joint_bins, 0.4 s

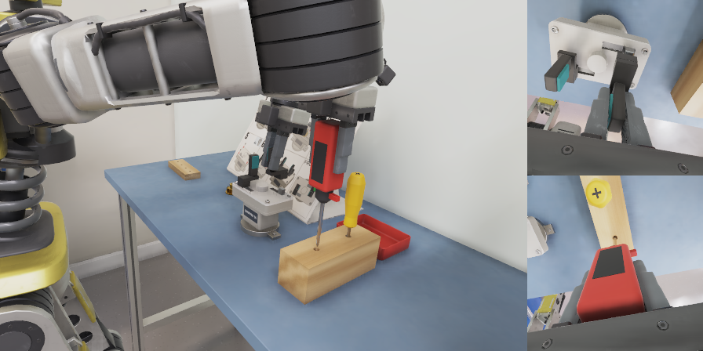R joints 110 59 -99 107 -78 94 -139, 419 -264 1083, 0 1 -100, 12 -99 -1, 42. L joints 101 -4 -106 64 120 -85 70, 434 -72 1017, -22 -2 -97, 11 -99 0, 14. Torso joints 455. Base. Camera 46 -682 1256, 49 80 -35, 86 -50 6

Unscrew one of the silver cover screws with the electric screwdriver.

138 126 124 124 135 132 126 73 160 173 134 200 121 133 155 0 128 128 128 128
